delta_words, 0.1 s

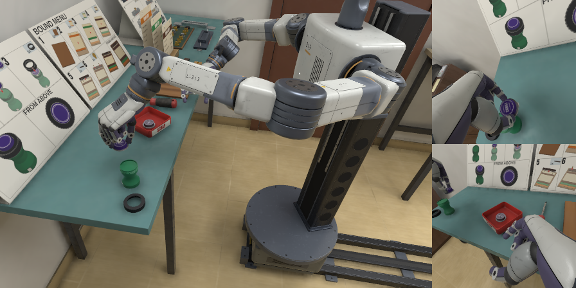R -33 527 887, 2 70 -71, -100 0 -3, 38, tips 15 11 124, 15 83 125, 6 43 75, -10 40 66, -21 39 59. L -212 487 591, 0 100 0, 87 0 49, 16, tips 15 -25 124, 15 -68 125, 7 -45 63, -10 -42 56, -22 -42 51. Base. Camera 599, 4 63 78, 100 -7 0

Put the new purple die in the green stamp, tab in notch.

R left 14 up 2 near 31 close 1t500500500i500500500m500500500r500500499l499500500 L right 6 up 3 near 8 ccw 17 close 16t501482496i503518495m500500500r500500500l501501501
